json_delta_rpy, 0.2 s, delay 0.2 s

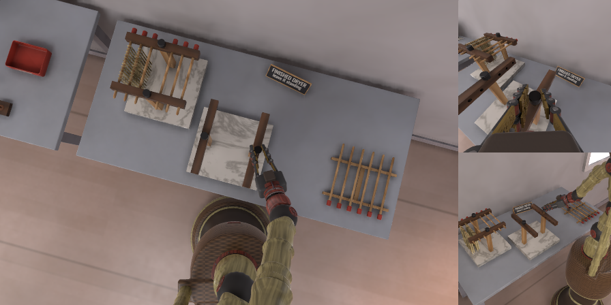R 492 -88 305, 77 19 -61, 24 -97 1, 28. Base. Camera 407 22 1412, 7 0 -100, -2 -100 0

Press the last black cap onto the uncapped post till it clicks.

{"arm": {"position": {"x": 1.8, "y": 0.1, "z": -7.0}, "rotation": {"roll": 0.1, "pitch": 0.3, "yaw": 0.0}, "grip": 0.14}}
